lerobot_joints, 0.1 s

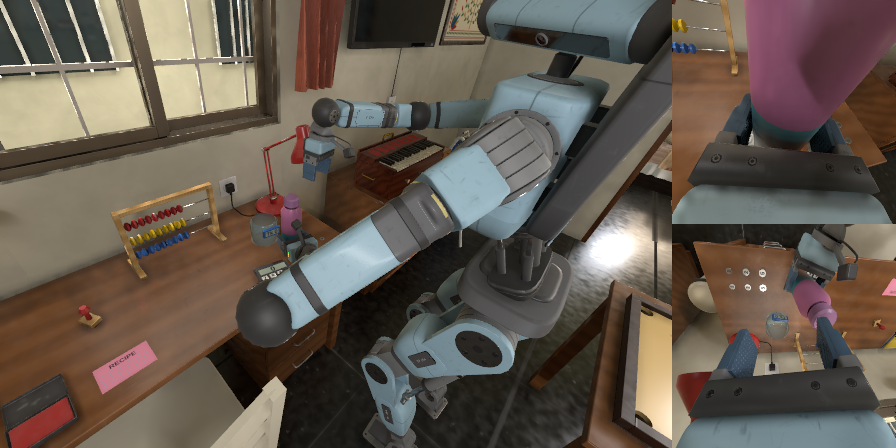R joints 73 -6 -80 79 -108 91 -114, 525 191 397, 1 12 -99, -27 96 12, 74. L joints 35 53 -86 102 -61 -47 -58, 544 271 171, 95 -26 -18, -27 -96 0, 65. Torso joints 479. Camera -44 781 813, 50 -63 -59, -73 -67 10
{"right_j1.pos": 73.2, "right_j2.pos": -6.0, "right_j3.pos": -79.6, "right_j4.pos": 78.8, "right_j5.pos": -108.3, "right_j6.pos": 91.1, "right_j7.pos": -113.7, "right_grip.pos": 79, "left_j1.pos": 34.6, "left_j2.pos": 52.7, "left_j3.pos": -86.5, "left_j4.pos": 102.3, "left_j5.pos": -60.7, "left_j6.pos": -47.0, "left_j7.pos": -58.1, "left_grip.pos": 70, "t1.pos": 479.2}

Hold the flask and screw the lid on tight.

{"right_j1.pos": 74.1, "right_j2.pos": -8.6, "right_j3.pos": -82.0, "right_j4.pos": 73.5, "right_j5.pos": -107.9, "right_j6.pos": 91.8, "right_j7.pos": -123.0, "right_grip.pos": 79, "left_j1.pos": 35.7, "left_j2.pos": 49.7, "left_j3.pos": -87.8, "left_j4.pos": 102.5, "left_j5.pos": -62.2, "left_j6.pos": -43.6, "left_j7.pos": -59.7, "left_grip.pos": 56, "t1.pos": 479.0}
